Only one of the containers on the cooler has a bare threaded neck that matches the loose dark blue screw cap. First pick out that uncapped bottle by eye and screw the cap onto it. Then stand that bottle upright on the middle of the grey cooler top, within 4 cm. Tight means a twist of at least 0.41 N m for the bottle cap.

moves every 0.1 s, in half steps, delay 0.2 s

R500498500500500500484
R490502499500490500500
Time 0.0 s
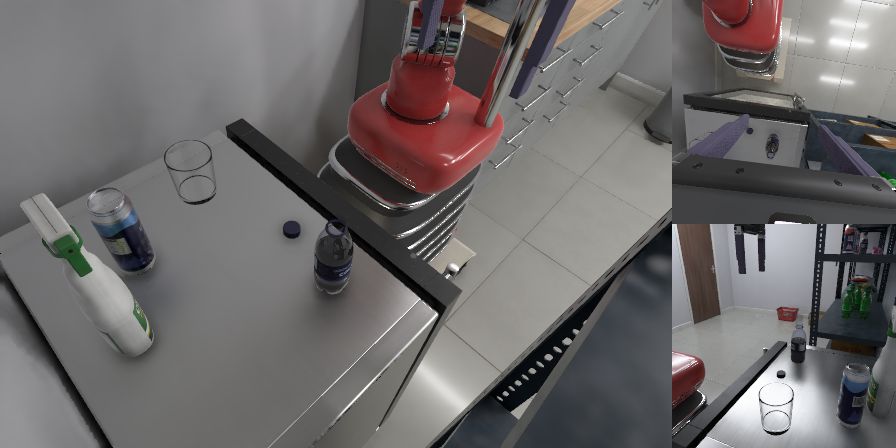C551 R545572373500600500570500429128

R471508498500476500468
R444522494500458500500
R417538491500446500460
R403554490500438500467
R401564491498436501460
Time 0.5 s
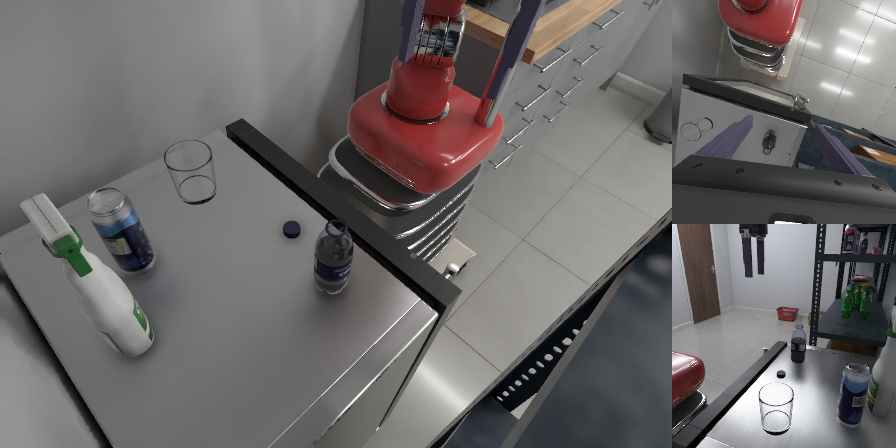C551 R534577371500600500587500451104

R406570490499436503500
R408576491499436503464
R413582491499436503500
R420588492499436503500
R426594490499436503500
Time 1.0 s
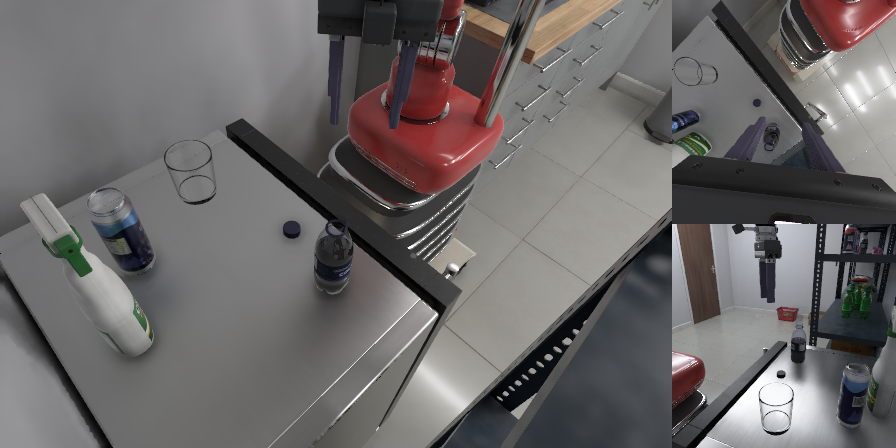C551 R507599369501600500599499513054

R430598493499436503500
R438600495499444503500
R449602494498454501500
R460594494498468501500
R473582497
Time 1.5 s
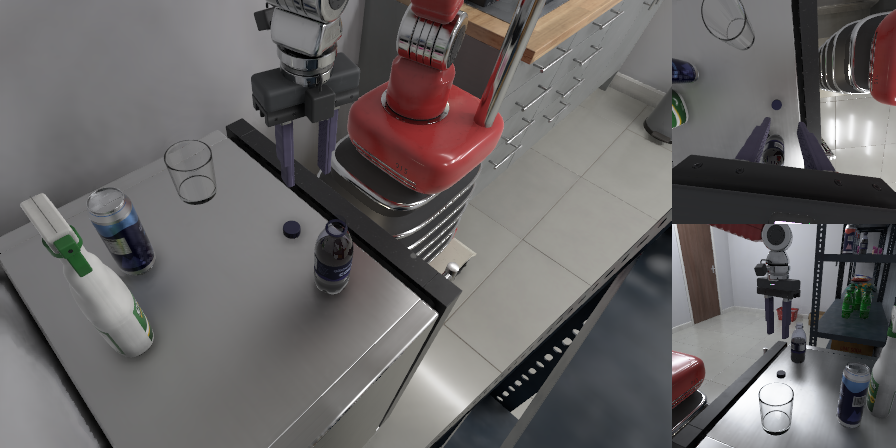C551 R491625367501600500581499559050

R487560498
R495540498
R498520501
R500506500
R500498500
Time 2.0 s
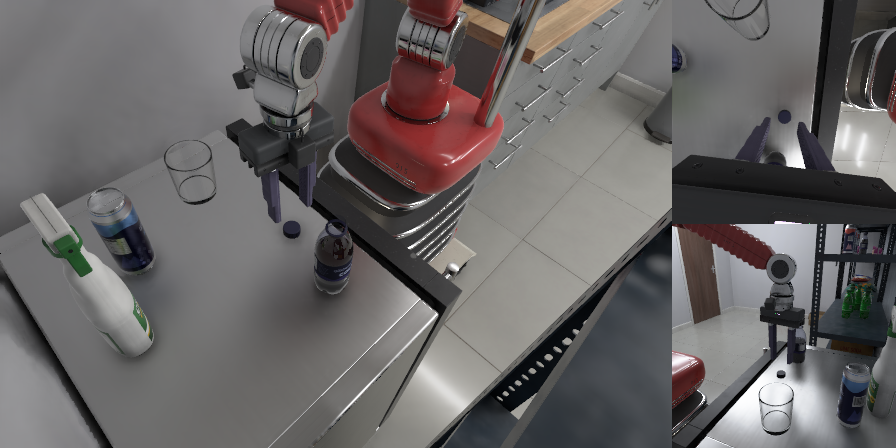C551 R488638367500600500579500562050

R500498500
hold
hold
hold
R500496500
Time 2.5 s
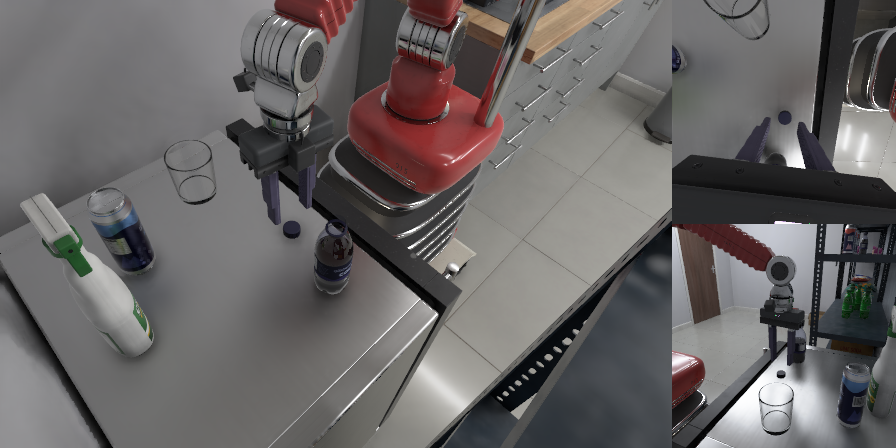C551 R488638367500600500579500562050

hold
R501496502
hold
hold
R502510499
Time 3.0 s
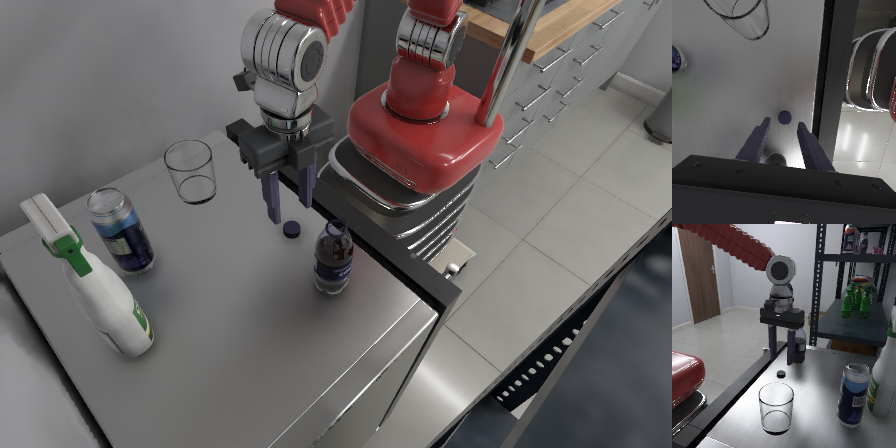C551 R488638367500600500579500562050

R504524500
R504538500
R503546501
R501544502
R500534500500500500488
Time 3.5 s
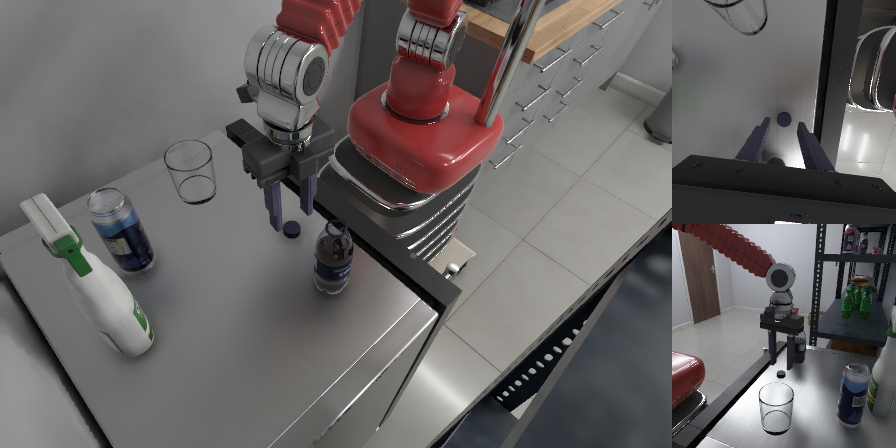C551 R489645367500600500579500562050

R500522500
R501512502
R501504502
R500500500
hold
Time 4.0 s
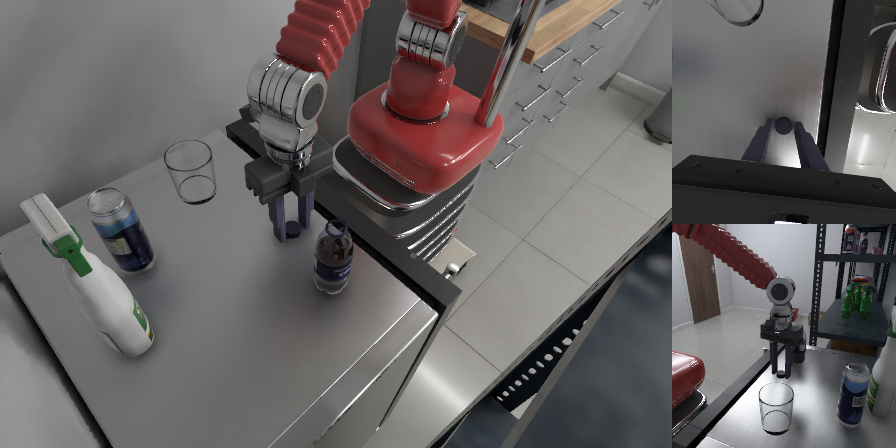C551 R489651367500600500579500562038

R500496500500500500462
hold
hold
hold
hold
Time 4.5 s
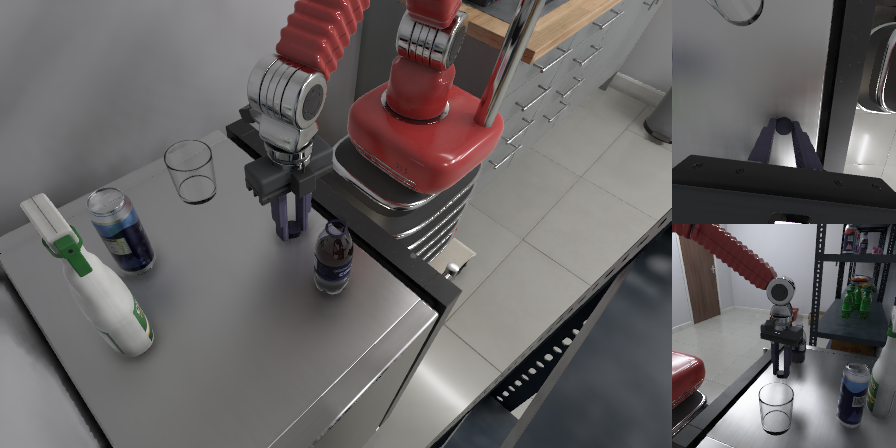C551 R489651367500600500579500562029

hold
R500478500
R500452500500496500500
R502416499500478500500
R504392498500456500500
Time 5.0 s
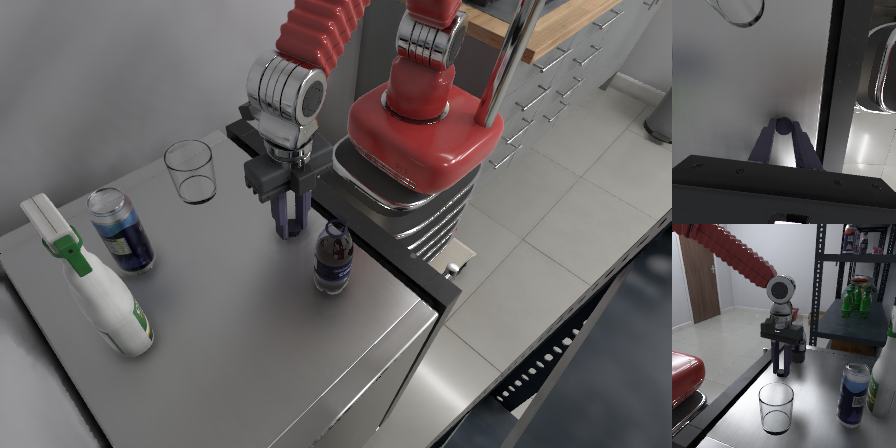C551 R489647367500600500578500562029

R506376494500434500500
R509374491500420500500
R519378476502414499500
R531388460502412499500
R544414439501412502500
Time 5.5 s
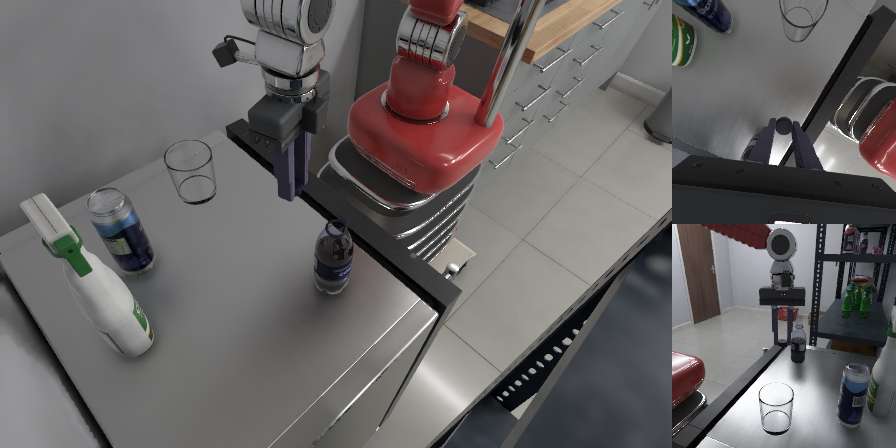C551 R491616364500600499530501596029

R556440423500412500500
R558470422500412500500
R549492432499414498500
R537504450499426498500
R524506469499442498500
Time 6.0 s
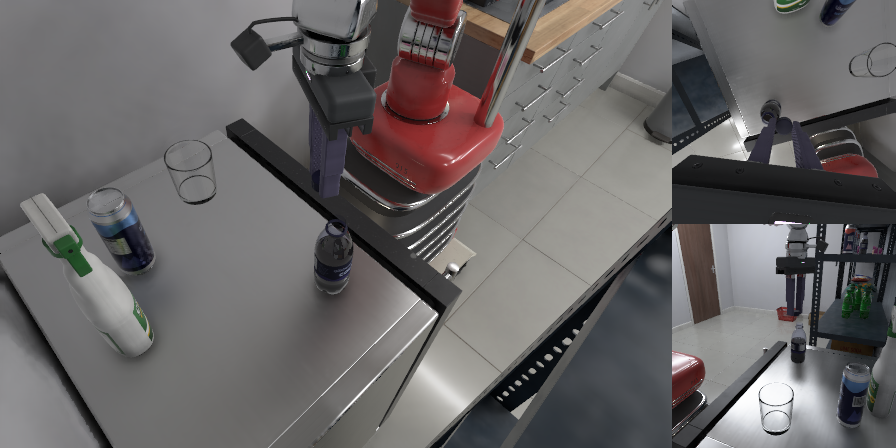C551 R504603345500600500446500584029

R513502486499468498500
R503500496500488500500
hold
hold
R500512500
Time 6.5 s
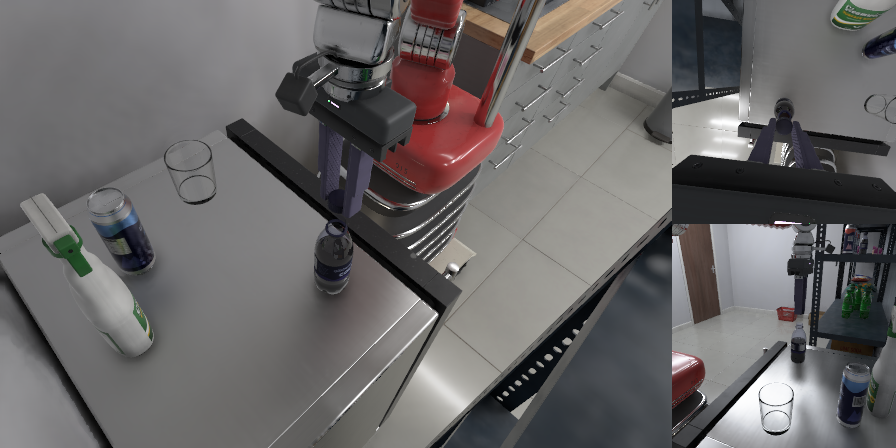C551 R507604342500600501430500571029

R500526500
R501532502
R501530502
R500524500
R500518500
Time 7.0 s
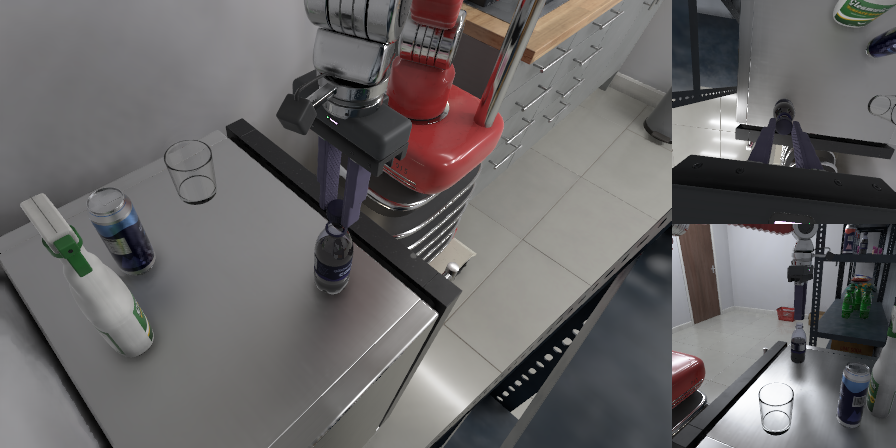C551 R507610343500600501430500571029

R500514500
R501512502
R501508502
hold
R500500500
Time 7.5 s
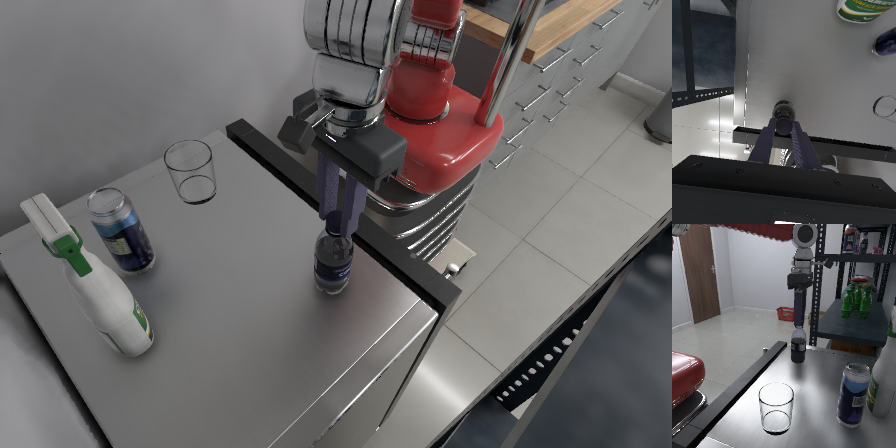C551 R507614343500600500430500571029

hold
R500502500498506501500
R500506500498528501500
R500510500500554500500
R500512500500578500500
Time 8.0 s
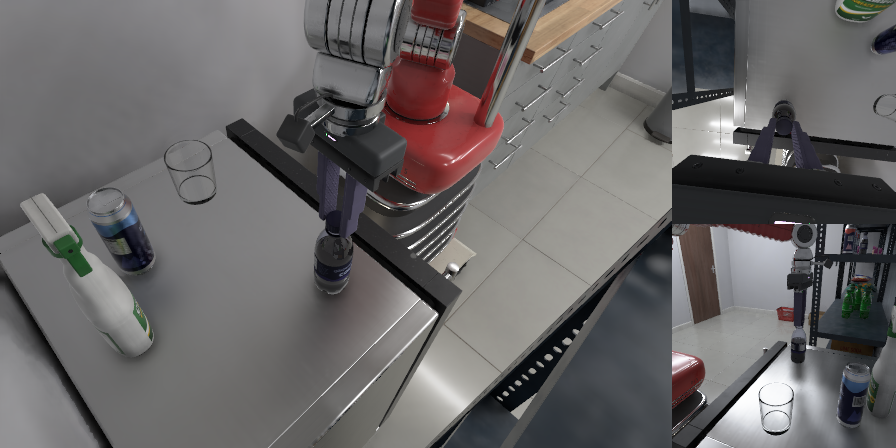C551 R507614343500600500436500577029

R500512500500592500500
R500512500500598500500
R500512500500600500500
R500512500500600500500
R501512502500600500500
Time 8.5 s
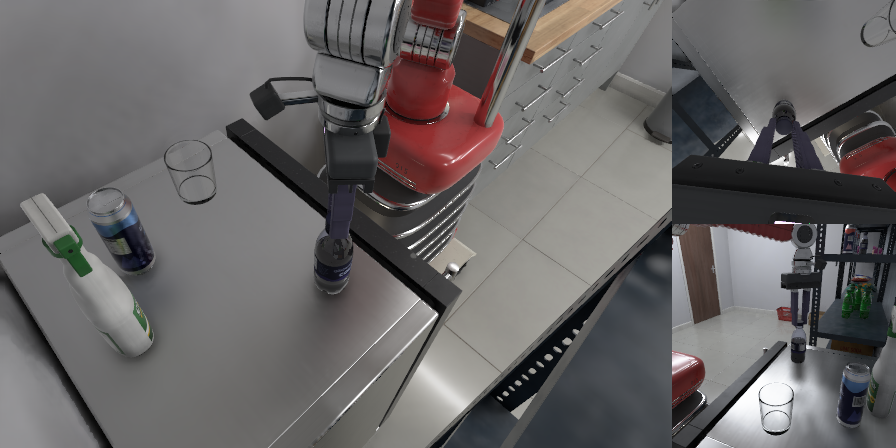C551 R507614342500600500510500599029

R501512502500600500500
R501512502502600499500
R500512500502598499500
R501512502502598499500
R501512502500600500500
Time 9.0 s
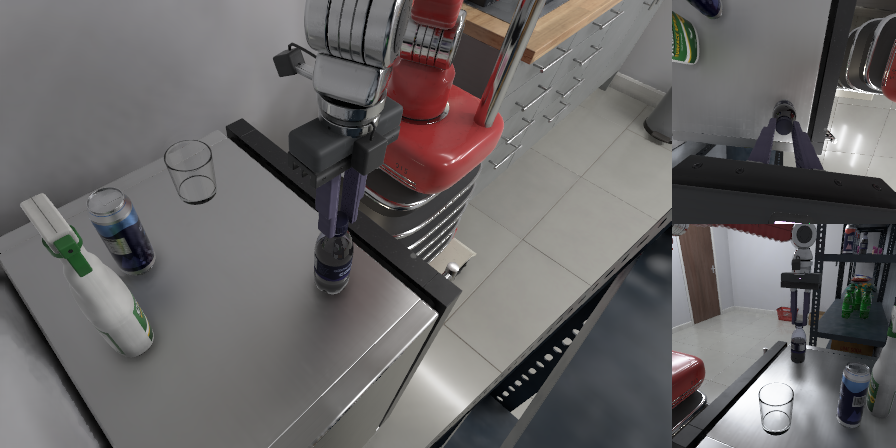C551 R506615342500600500588500547029

R501512502500600500500
R501512502502600499500
R501512502501600497500
R501512502501600497500
R501512502502600499500
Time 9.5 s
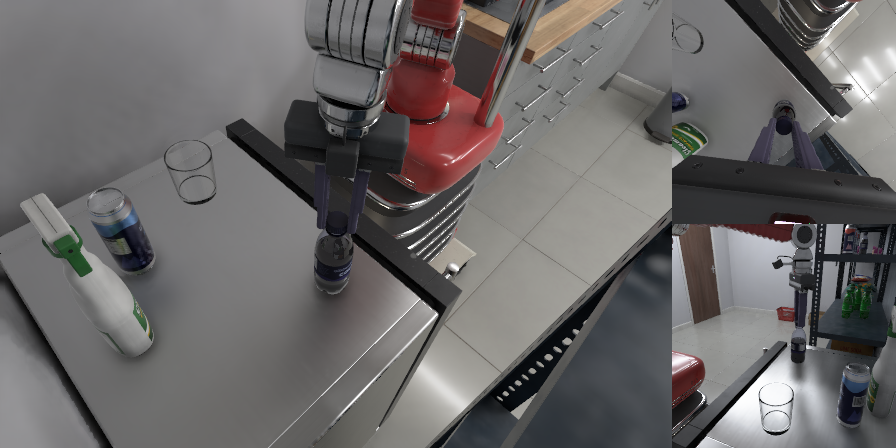C551 R506615342500600500595500468029

R501512502502600499500
R502512504500600500500
R504512503499600498500
R503512501501598497500
R501514502501598497500
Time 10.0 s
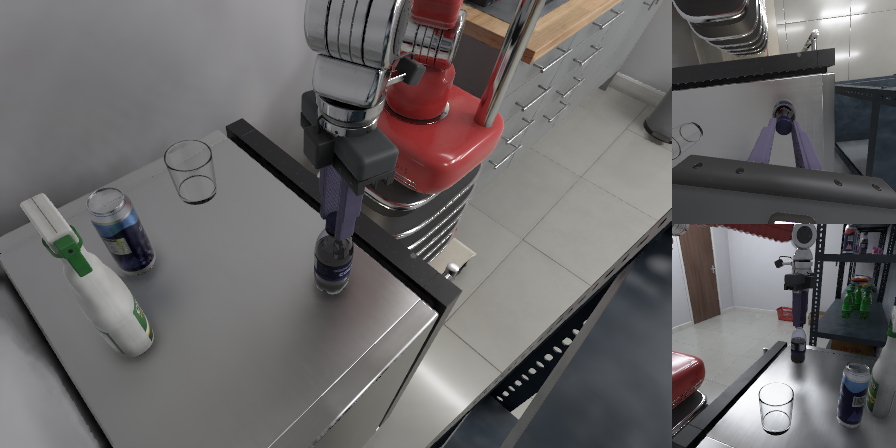C551 R506615342499600499534500406029

R503512501501600497500
R503512501500598500500
R503506501500588500500
R503500501499572498510
R500498500499542498509
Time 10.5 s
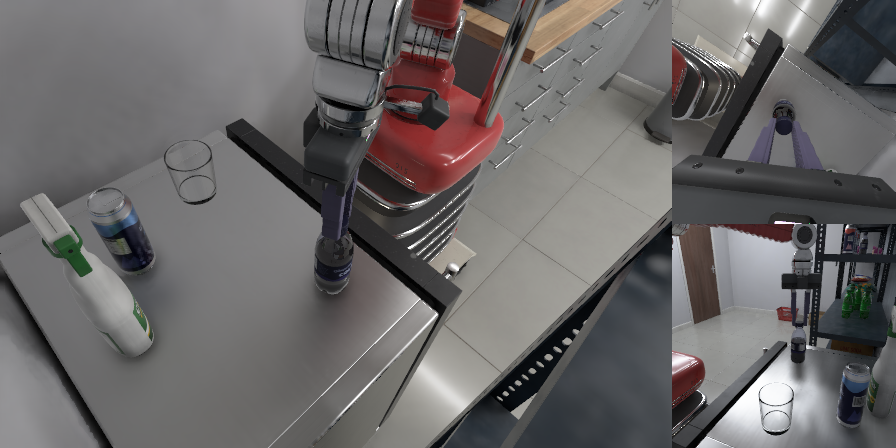C551 R506615343499600500445500416029

R500498500500516500500
hold
hold
hold
R500494500
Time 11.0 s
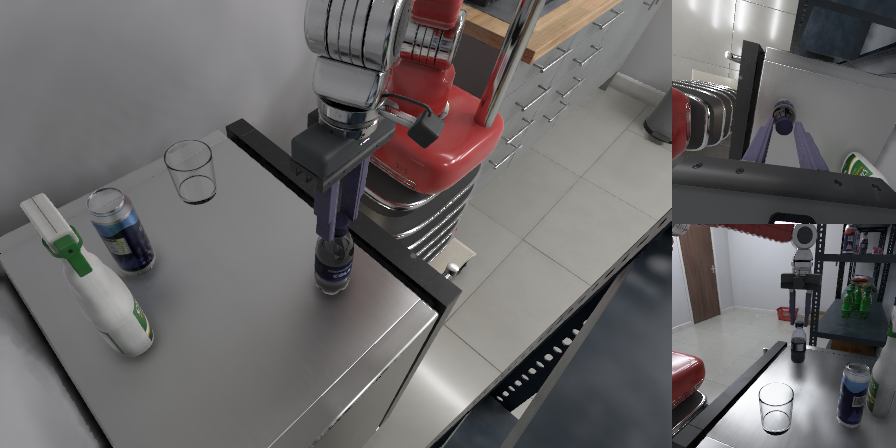C551 R506615342500600500435500424038

R500482500
R501470502
R501474502
R500488500500500500474
hold
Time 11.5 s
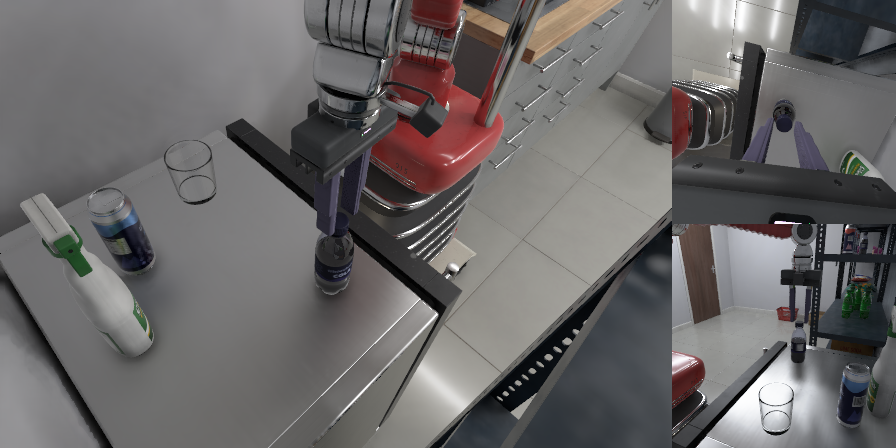C551 R506611343500600500435500424038

hold
hold
hold
hold
hold
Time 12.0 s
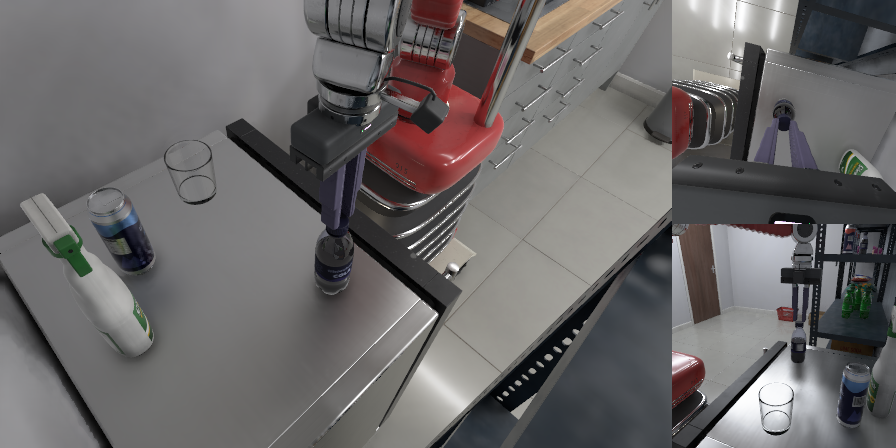C551 R506611342500600500435500424012

R503504501
R503512501
R500520500
R500522500
R500524500
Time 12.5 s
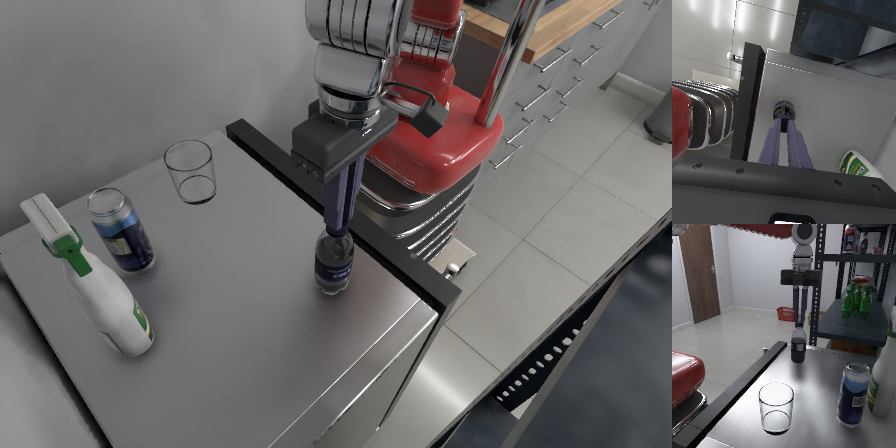C551 R507612342500600500435499424012

hold
hold
R500534500
R500542500502504499500
R498548501502520499500
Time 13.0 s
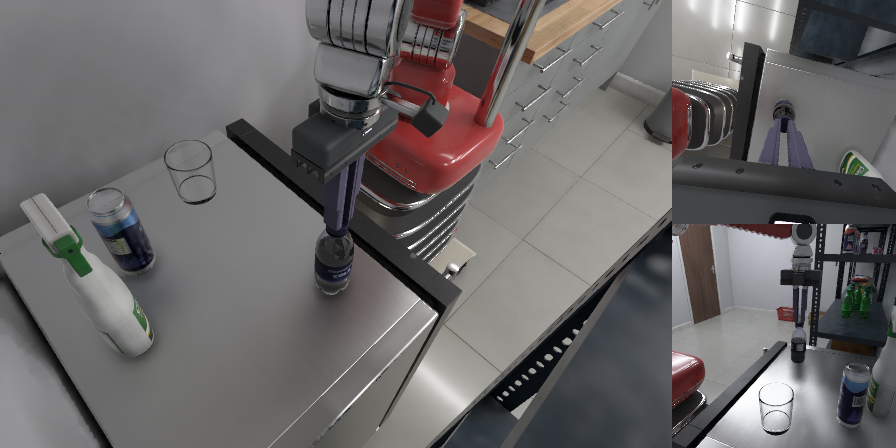C551 R507612342499600499435499424012

R498550501502540499500
R500552500502562499500
R500554500502574499500
R499554503504570498500
R500554504504558498500
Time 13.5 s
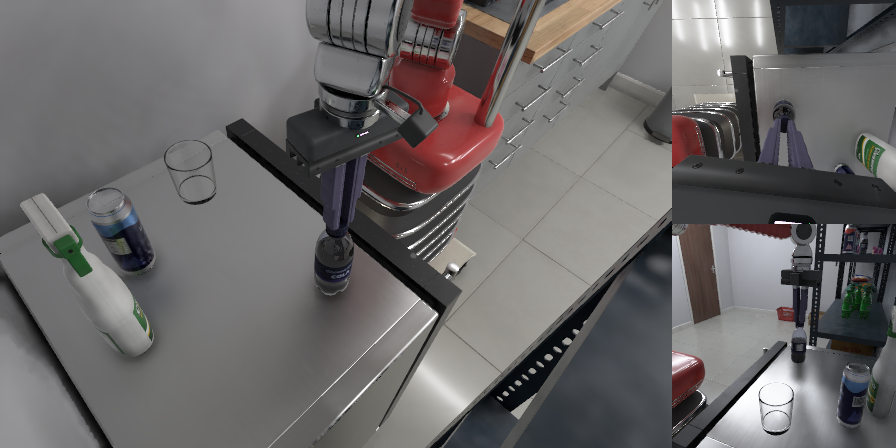C551 R507612342499600498411499454012

R500554504504536498500
hold
hold
R502536504
R502518504
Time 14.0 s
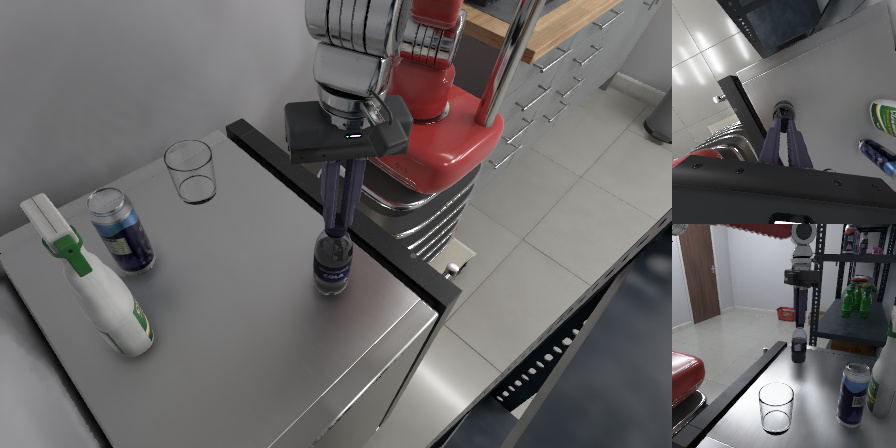C551 R506612342499600499402499479012

R501504502
R501492502502502499530
R501490502
hold
hold
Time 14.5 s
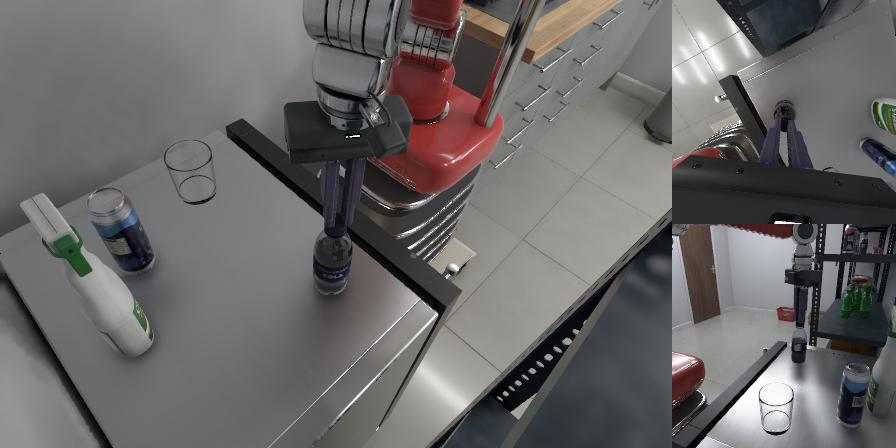C551 R506611342500600500402500480012

hold
hold
hold
hold
R501500502
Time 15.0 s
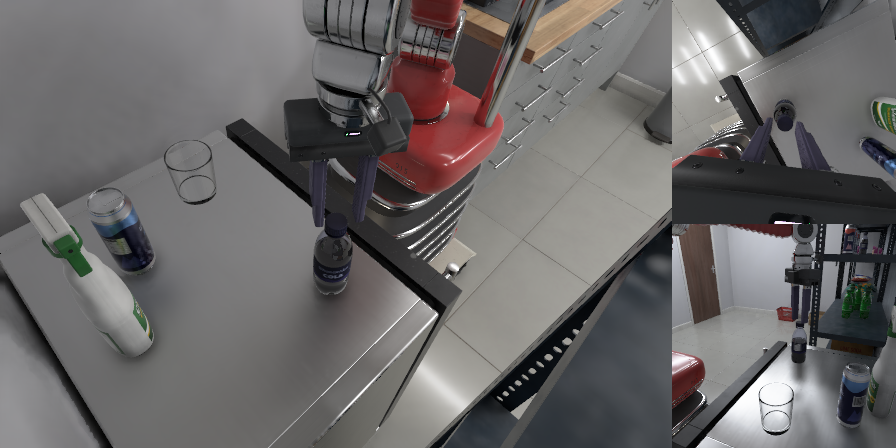C551 R506611342500600500402500480042

R501510502
R500520500
R500518500
R500510500
hold
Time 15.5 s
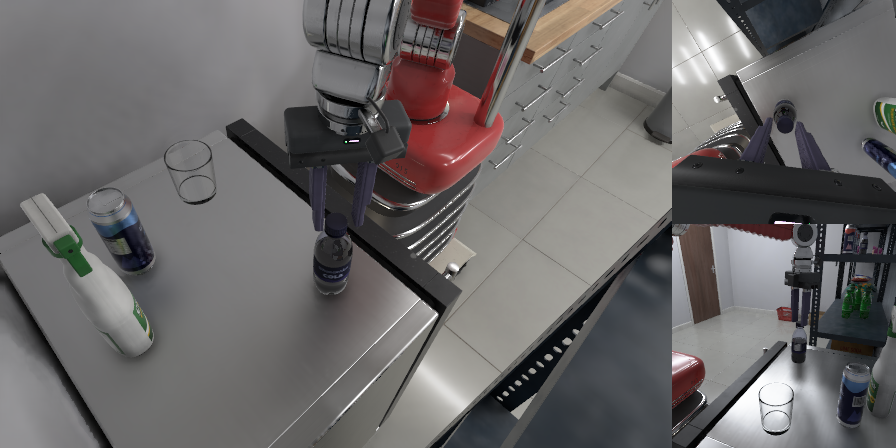C551 R506615342500600500402500480042

R500500500
R501498502500500500460
R501498502500500500460
R500496500500500500460
hold
R500498500500500500465
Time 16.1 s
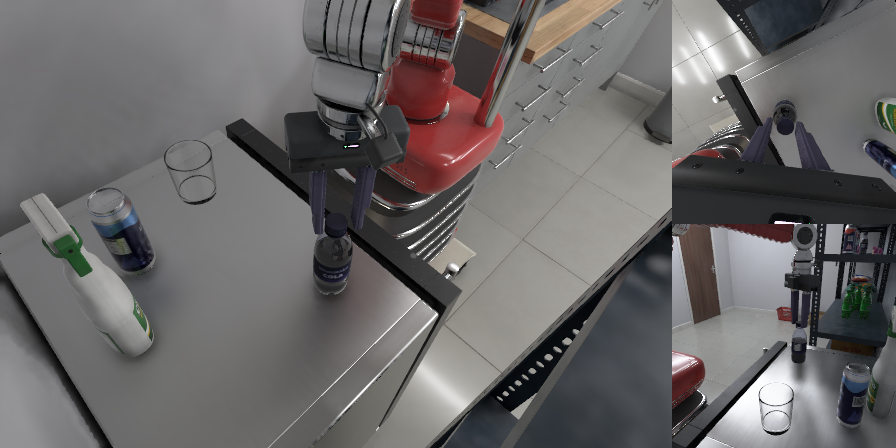C551 R506615342500600500402500480035

hold
hold
hold
hold
hold
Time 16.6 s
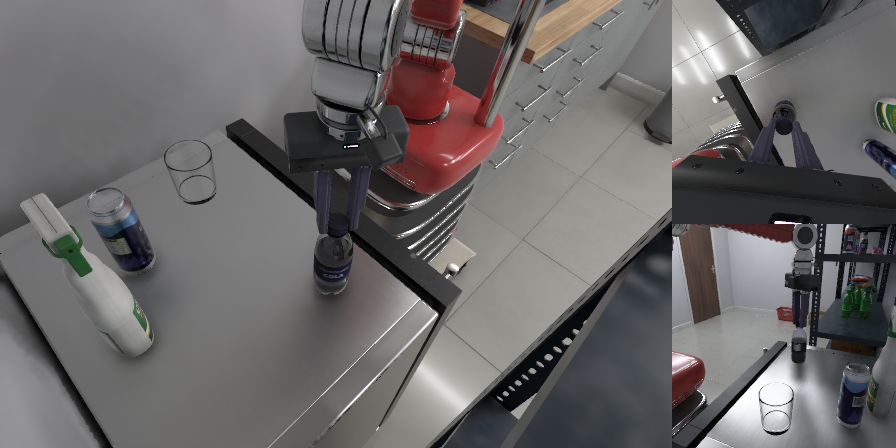C551 R506615342500600500402500480029

R496488502
R487476501
R460466502
R432466501
R412474503
